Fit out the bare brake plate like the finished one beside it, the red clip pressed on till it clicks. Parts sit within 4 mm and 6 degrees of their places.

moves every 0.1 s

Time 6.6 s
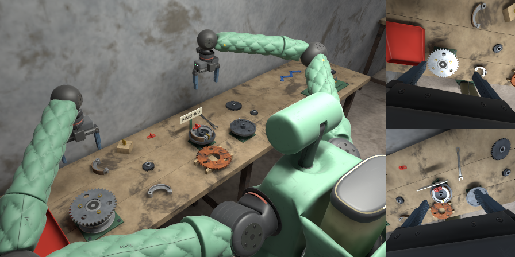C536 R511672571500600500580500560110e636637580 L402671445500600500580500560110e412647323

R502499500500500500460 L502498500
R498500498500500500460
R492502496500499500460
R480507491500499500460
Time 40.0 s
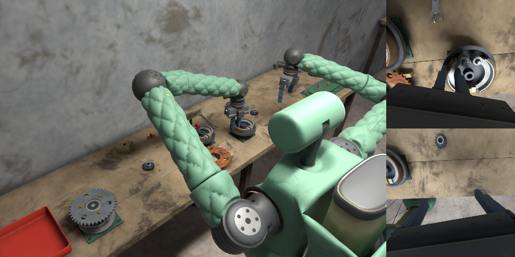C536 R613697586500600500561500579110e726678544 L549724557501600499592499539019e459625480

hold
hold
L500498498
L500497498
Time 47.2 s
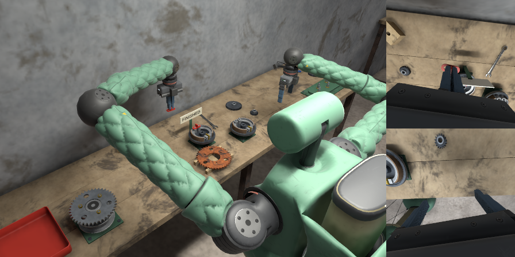C536 R613697586500600500561500579110e726678544 L472696559499600500582501557004e426622442

L559494505500498499500e525493531
L560498505500498499500e527494532
L560501505500497500500e528495532
L559502505500497500500e529497533
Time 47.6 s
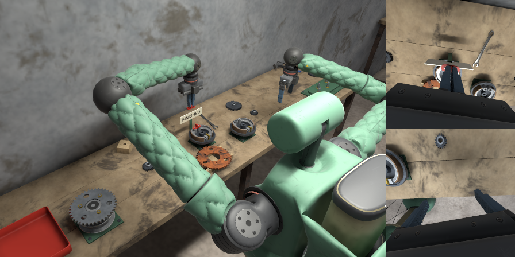C536 R613697586500600500561500579110e726678544 L497695562499600499581501559004e436617453

L559504505e530498533
L557507504500498499500e530500532
L558509504501497500500e533502534
L557511505501497500500e534504534
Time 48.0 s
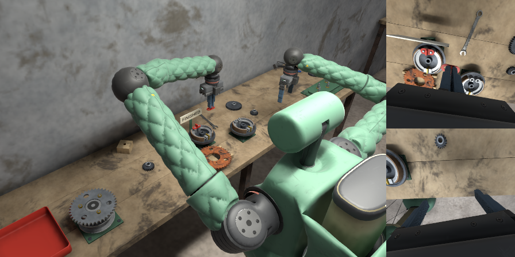C536 R613697586500600500561500579110e726678544 L521698565499600499578501562004e448615464

L556513505500498500500e535506535
L554515505500498499500e536507534
L548516504500498499500
L542517503501498500500
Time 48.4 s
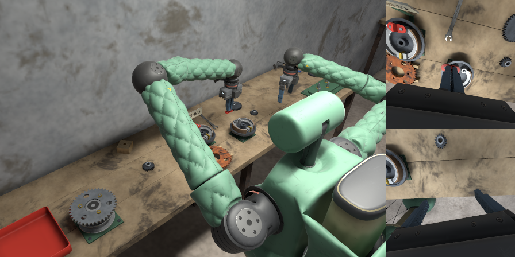C536 R613697586500600500561500579110e726678544 L543705568500600499576501565004e462615476

L531517502501498500500
L522517501
L511513500500499499500
L504508499
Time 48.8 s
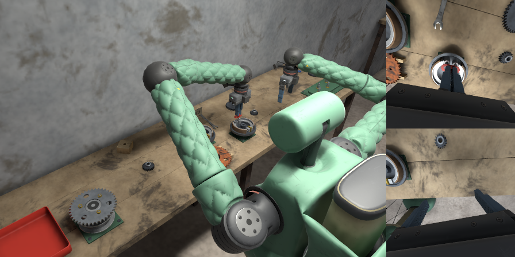C536 R613697586500600500561500579110e726678545 L553712569500600499575501566004e468619482

L500503498e505505506
hold
hold
hold
